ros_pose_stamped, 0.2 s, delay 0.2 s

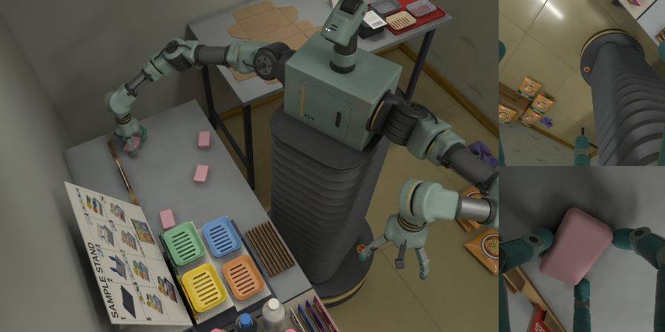R 326 -688 12, -1 0 -100, -30 96 0, 63, tips 0 -39 147, 34 20 147, -35 20 147. L 343 358 378, 0 1 -100, 72 -70 -1, 142, tips 0 82 147, 71 -41 147, -71 -41 147. Base. Camera 913 393 1419, -44 -37 -82, -60 80 -4
right_pose: {position: {x: 0.3260, y: -0.6882, z: 0.0122}, orientation: {x: 0.150, y: -0.989, z: 0.001, w: 0.003}}
right_gripper: {position: 0.0628}
right_thumb: {thumb_x: 0.0000, thumb_y: -0.0386, thumb_z: 0.1473}
right_index: {index_x: 0.0340, index_y: 0.0201, index_z: 0.1466}
right_middle: {middle_x: -0.0346, middle_y: 0.0202, middle_z: 0.1468}
left_pose: {position: {x: 0.3433, y: 0.3584, z: 0.3785}, orientation: {x: -0.921, y: -0.390, z: 0.001, w: 0.003}}
left_gripper: {position: 0.1421}
left_thumb: {thumb_x: 0.0000, thumb_y: 0.0820, thumb_z: 0.1466}
left_index: {index_x: 0.0711, index_y: -0.0410, index_z: 0.1465}
left_middle: {middle_x: -0.0711, middle_y: -0.0410, middle_z: 0.1465}
base: {forward: 0.0000, left: 0.0000, turn_left: 0.000}

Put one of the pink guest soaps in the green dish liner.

right_pose: {position: {x: 0.3266, y: -0.6860, z: 0.0246}, orientation: {x: 0.152, y: -0.988, z: 0.000, w: 0.004}}
right_gripper: {position: 0.0380}
right_thumb: {thumb_x: 0.0000, thumb_y: -0.0247, thumb_z: 0.1429}
right_index: {index_x: 0.0191, index_y: 0.0108, index_z: 0.1420}
right_middle: {middle_x: -0.0200, middle_y: 0.0113, middle_z: 0.1421}
base: {forward: 0.0001, left: 0.0001, turn_left: 0.000}
